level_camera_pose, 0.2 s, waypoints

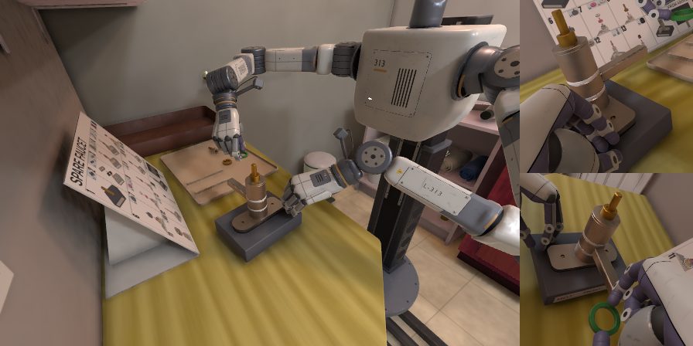R -72 327 603, 19 98 -1, -8 0 -100, 17, tips 17 24 107, 17 68 108, 6 44 67, -10 42 59, -21 40 53. L 60 402 485, -35 89 29, 92 26 30, 5, tips 15 -37 124, 21 -57 125, 4 -57 126, -12 -57 121, -28 -59 109. Base. Camera 1314, -3 54 84, 100 6 0
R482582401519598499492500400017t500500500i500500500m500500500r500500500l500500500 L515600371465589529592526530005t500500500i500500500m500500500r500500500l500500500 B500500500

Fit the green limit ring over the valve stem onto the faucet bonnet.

R488566378520598501506500400002t499502499i500495498m500500499 L515602371466589530592525530005t500500501r500504499 B500501500
